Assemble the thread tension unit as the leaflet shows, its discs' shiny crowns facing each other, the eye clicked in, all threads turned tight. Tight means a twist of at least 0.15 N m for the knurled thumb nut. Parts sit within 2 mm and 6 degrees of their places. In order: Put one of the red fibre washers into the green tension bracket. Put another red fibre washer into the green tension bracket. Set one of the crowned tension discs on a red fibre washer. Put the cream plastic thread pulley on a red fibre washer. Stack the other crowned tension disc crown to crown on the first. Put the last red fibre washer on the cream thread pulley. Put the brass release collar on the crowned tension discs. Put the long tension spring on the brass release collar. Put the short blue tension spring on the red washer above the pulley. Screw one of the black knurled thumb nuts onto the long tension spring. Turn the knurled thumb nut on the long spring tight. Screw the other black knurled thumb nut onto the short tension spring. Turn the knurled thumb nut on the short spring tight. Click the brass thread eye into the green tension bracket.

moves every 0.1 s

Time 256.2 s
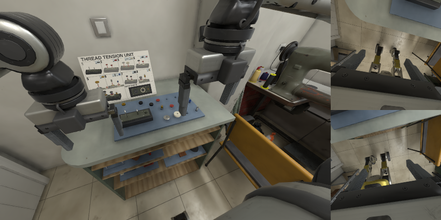C542 R529547304500600500593500536110e600505306 L461565291500600500593500536110e397522260 E480542

hold
E510501
E533502
E567504
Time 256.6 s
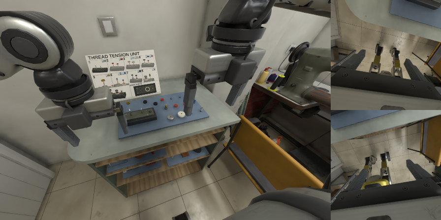C543 R535547302500600500596500529110e606505299 L466565294500600500596500529110e400522268 E484542

E599506
E623507
E631507
E623507
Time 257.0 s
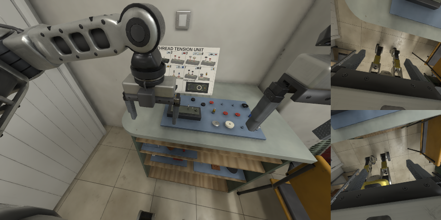C544 R566547279500600500598500478110e627504242 L502564306500600500598500479110e432522315 E513544

E599506
E564504
hold
hold
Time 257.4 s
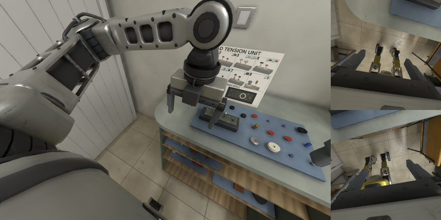C545 R577546261500600500588500452110e625504208 L523564304500600500588500452110e458521333 E529545

hold
hold
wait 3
B500500497
B500500489
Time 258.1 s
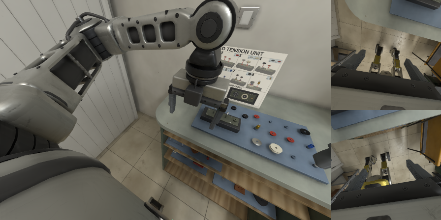C545 R578546260500600500587500451110e625504207 L524564304500600500588500452110e459521333 E530545

B500500480
B500500471
B500500463
L501500500 B500500455
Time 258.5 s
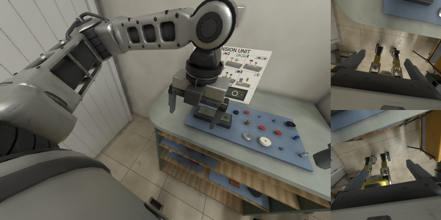C545 R578546260500600500587500452110e625504207 L524564304500600500588500452110e459521333 E530545

R501500499 B500500447
B500500440
B500500435
B500500430
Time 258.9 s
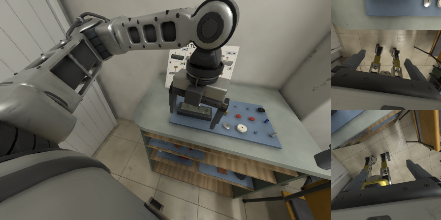C545 R578546260500600500587500452110e625504207 L524564304500600500588500452110e459521333 E530545

B500500425
B500500422
B500500420
L500500499 B500500418
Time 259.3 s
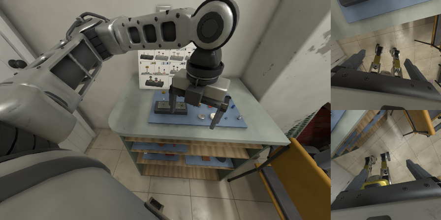C545 R578546260500600500587500452110e625504207 L524564304500600500588500452110e459521333 E530545

B500500418
B500500419
B500500420
B500500423
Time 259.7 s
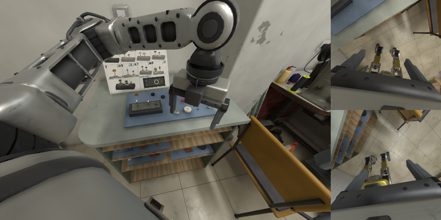C545 R578546260500600500587500452110e625504207 L524564304500600500588500452110e459521333 E530545

B500500427
B500500432
B500500437
B500500443
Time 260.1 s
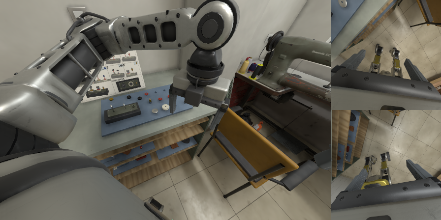C545 R578546260500600500587500452110e625504207 L524564304500600500588500452110e459521333 E530545

B500500450
B500500458
B500500466
L499500501 B500500475
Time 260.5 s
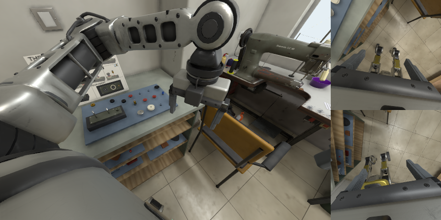C545 R578546260500600500587500452110e625504207 L524564304500600500588500452110e459521333 E530545

R499500501 B500500484
B500500493
B504500505
B512500520
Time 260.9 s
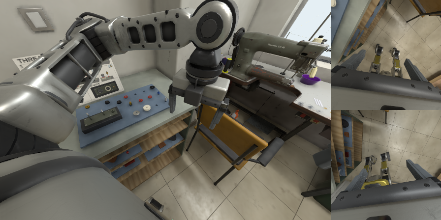C545 R578546260500600500587500452110e625504208 L524564304500600500588500452110e459521334 E530545

B523501537
L500501502 B532502551
R500500503 L499501502 B538502561
B541502567
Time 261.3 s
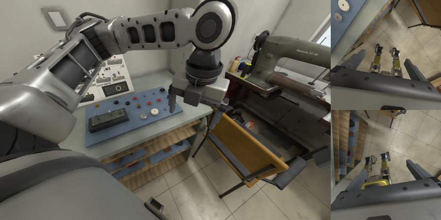C545 R578546261500600500587500452110e626503213 L524564304500600500588500452110e457521334 E530545

B542502569
B540503566
B536502559
R499500499 B529502547
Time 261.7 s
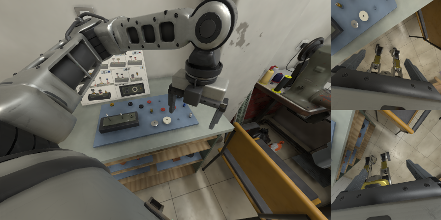C545 R578546261500600500587500452110e625503207 L524564304500600500588499452110e458521333 E530545

B519501532
B509500516
L500499498
hold
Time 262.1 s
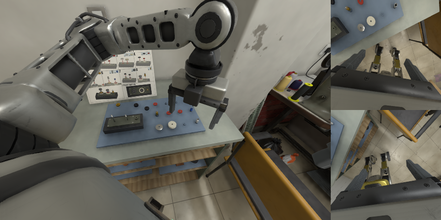C545 R578546260500600500587500452110e625503207 L524564304500600500588499452110e459521333 E530545

R501500499
R500500500
hold
hold
hold
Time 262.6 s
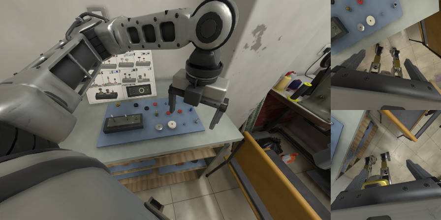C545 R578546260500600500587500452110e625504207 L524564304500600500588500452110e459521333 E530545

B500500493
B500500477
B500500460
R501500499 L501500499 B500500449
